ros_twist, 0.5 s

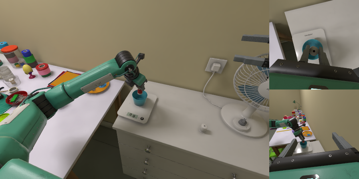R 675 -166 407, 29 94 -15, 94 -26 22, 110. L 666 184 135, 39 -19 -90, -44 -90 0, 27. Camera 135 28 624, 69 25 -68, 33 -94 0

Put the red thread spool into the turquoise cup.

right_twist: {linear: {x: 0.000, y: 0.000, z: 0.000}, angular: {x: 0.00, y: 0.00, z: 0.00}}
right_gripper: {position: 0.110}
left_twist: {linear: {x: 0.003, y: -0.002, z: -0.048}, angular: {x: 0.00, y: 0.00, z: 0.00}}
left_gripper: {position: 0.021}
